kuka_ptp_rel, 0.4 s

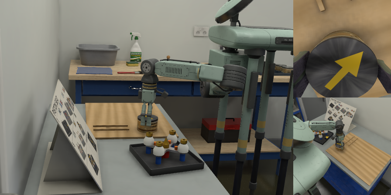R joints -87 108 79 127 -111 -88 -22, 571 122 907, 0 0 -100, -33 -94 0, 93. Torso joints 617. Base. Camera 874 1636 1415, -18 -95 -25, -98 18 5

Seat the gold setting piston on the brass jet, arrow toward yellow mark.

PTP_REL {A1 -0.13, A2 0.48, A3 -1.38, A4 -0.52, A5 -1.18, A6 -0.91, A7 0.22}
GRIP(83.3)
